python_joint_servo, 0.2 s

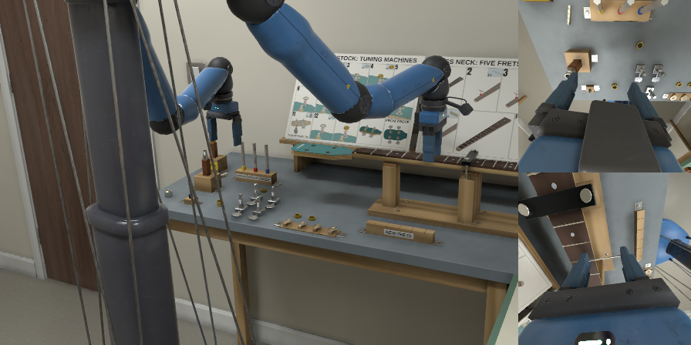R joints 10 39 62 0 -101 -111, 646 -318 201, 0 0 -100, -98 -18 0, 55. L joints 14 19 90 0 -109 -14, 531 327 179, 0 0 -100, 0 -100 0, 94. Torso joints 838. Base. Camera -866 -1021 734, 71 62 -33, 64 -77 -6
right.servo_j([0.179, 0.680, 1.073, -0.001, -1.756, -1.934])
right.gripper.move(0.055)
left.servo_j([0.243, 0.331, 1.579, -0.001, -1.910, -0.243])
left.gripper.move(0.094)
torso.move(0.838)
base.move(0.000, 0.000, 0.000)

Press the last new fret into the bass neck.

right.servo_j([0.150, 0.793, 0.859, 0.001, -1.648, -1.905])
right.gripper.move(0.044)
left.servo_j([0.243, 0.330, 1.581, 0.000, -1.911, -0.243])
